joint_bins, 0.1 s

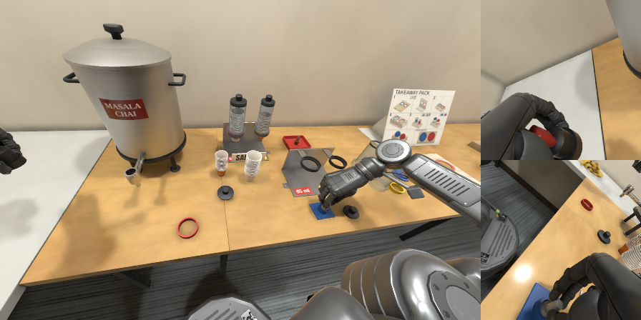R joints 105 121 -99 111 123 -81 -84, 223 -480 53, 0 1 -100, 34 94 1, 7, tips 15 33 125, 24 56 125, 6 54 126, -10 40 66, -22 39 60. L joints 126 46 -105 93 79 -69 54, 613 236 214, 0 0 -100, -100 -7 0, 36, tips 14 -20 125, 23 -71 125, 6 -71 125, -10 -43 56, -22 -41 51. Torso joints 175. Head -32 36. Camera 154 -47 499, 58 -42 -69, -51 -85 9

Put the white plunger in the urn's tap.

128 128 129 127 128 127 128 0 128 128 128 128 128 128 128 128 128 128 128 127 128 128 128 128 128 128 128 128 128 128 55 128 128 128 128 128 128 128 128 128 128 128 128 128 128 128 128 128 128
